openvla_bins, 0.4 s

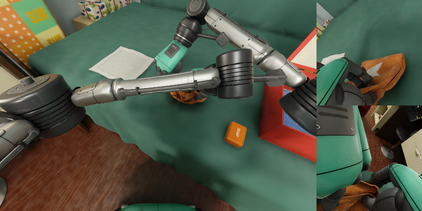R 39 -80 449, 2 54 84, -79 52 -32, 0, tips 17 44 122, 25 59 126, 7 56 124, -10 43 56, -22 42 51. L 129 -33 416, -1 53 85, 3 85 -53, 1, tips 15 -41 122, 22 -59 125, 3 -55 124, -10 -43 56, -22 -42 51. Base. Head 0 27. Camera 435, 0 -56 -83

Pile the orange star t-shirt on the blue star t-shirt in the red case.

131 114 117 126 128 129 0 128 128 128 128 128 128 128 128 128 128 128 128 128 128 128 134 112 119 125 130 129 0 128 128 128 128 128 128 128 128 128 128 128 128 128 128 128 128 128 128 128 128
